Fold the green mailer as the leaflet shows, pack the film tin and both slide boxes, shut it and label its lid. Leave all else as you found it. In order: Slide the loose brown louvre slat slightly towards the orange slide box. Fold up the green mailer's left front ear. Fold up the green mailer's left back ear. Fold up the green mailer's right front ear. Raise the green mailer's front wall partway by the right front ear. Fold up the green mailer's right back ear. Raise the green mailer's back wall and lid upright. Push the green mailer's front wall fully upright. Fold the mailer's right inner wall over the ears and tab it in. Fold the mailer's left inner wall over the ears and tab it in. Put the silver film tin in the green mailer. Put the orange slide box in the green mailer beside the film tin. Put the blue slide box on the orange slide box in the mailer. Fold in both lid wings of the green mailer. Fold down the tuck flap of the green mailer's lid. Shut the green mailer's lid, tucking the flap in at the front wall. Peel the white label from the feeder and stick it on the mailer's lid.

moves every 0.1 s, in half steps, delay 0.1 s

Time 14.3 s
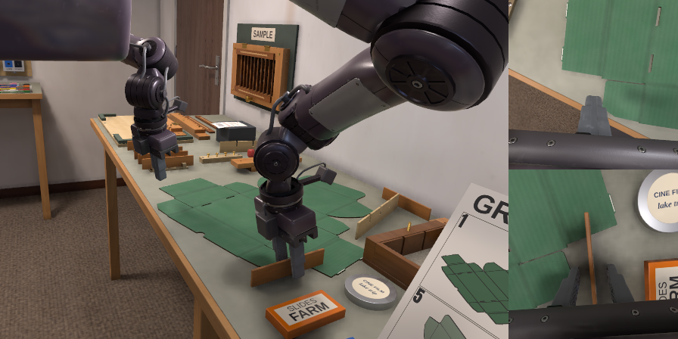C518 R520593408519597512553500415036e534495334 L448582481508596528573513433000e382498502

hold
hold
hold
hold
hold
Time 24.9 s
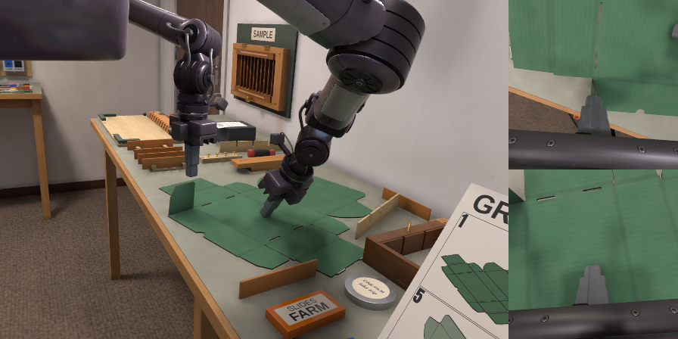C518 R510594467463586536574504567000e533499377 L468575472499600500572501430000e408482506

L527498592505500504500
L528508591505500504500
L532518588506500505500
L532526586506500505500
L536532583505500504500e557504478
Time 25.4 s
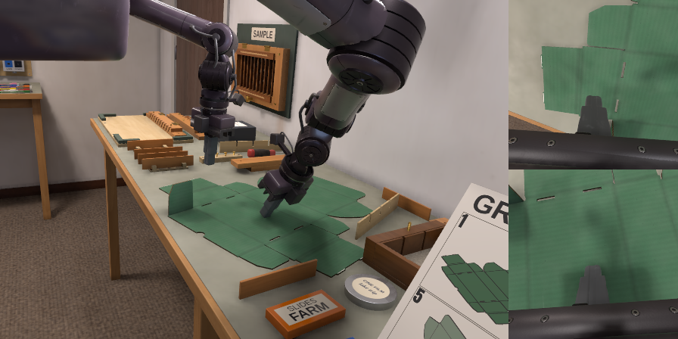C518 R510594467463586535574504567000e533499377 L476577498494600505572507431000e413480505

L534538582505500504500
L534542578506500505500
L525556556
L514564531
L503544512503500499500
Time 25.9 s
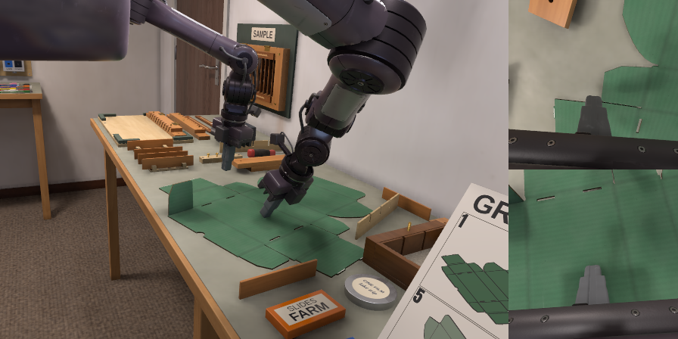C518 R510594467463586535574504567000e533499377 L485588518490599509571513431000e429484496

L498516504
L497502501
hold
hold
hold
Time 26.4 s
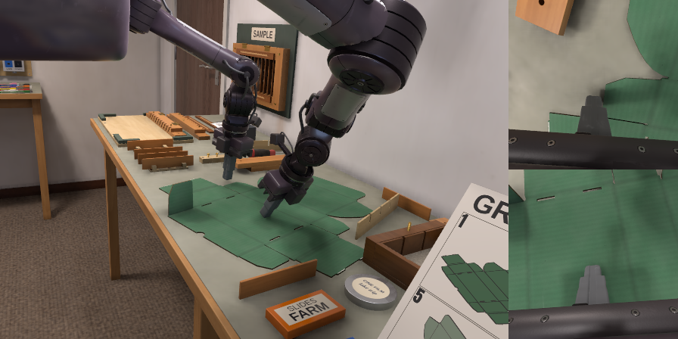C518 R510594467463586536574504567000e533499377 L485593519490599510571514431000e431488493

L498502499
L498504499
hold
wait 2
L499512502
L500520504
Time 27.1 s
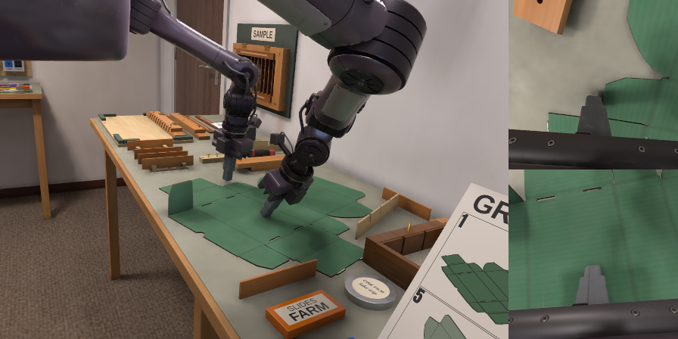C518 R510594467463586536574504567000e533499377 L485594519490599510571514431000e431488493

R496524498 L501514503
R496524500 L504504497
R495524502 L502500490
L504500486
L502498490
